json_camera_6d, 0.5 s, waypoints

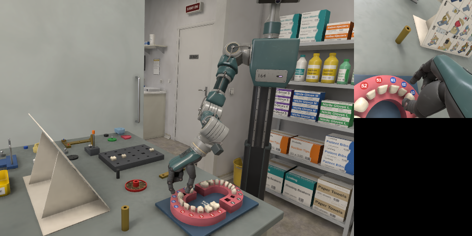R 10 233 732, -4 98 20, -99 -2 -13, 19, tips 15 23 125, 15 69 126, 7 44 66, -10 42 59, -22 41 53. Base. Camera 459, 4 -98 -21
{"arm": {"position": [0.010, 0.233, 0.732], "rotation": [0.123, 0.206, -0.971, -0.992, -0.016, -0.129], "gripper": 0.019, "thumb": [0.015, 0.023, 0.125], "index": [0.015, 0.069, 0.126], "middle": [0.007, 0.044, 0.066], "ring": [-0.010, 0.042, 0.059], "little": [-0.022, 0.041, 0.053]}, "base": [0.000, 0.000, 0.000]}

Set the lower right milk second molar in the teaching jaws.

{"arm": {"position": [-0.081, 0.158, 0.807], "rotation": [0.266, 0.201, -0.943, -0.963, 0.013, -0.269], "gripper": 0.023, "thumb": [0.015, 0.019, 0.125], "index": [0.015, 0.073, 0.126], "middle": [0.006, 0.044, 0.073], "ring": [-0.010, 0.041, 0.064], "little": [-0.022, 0.040, 0.058]}, "base": [0.000, 0.000, 0.000]}
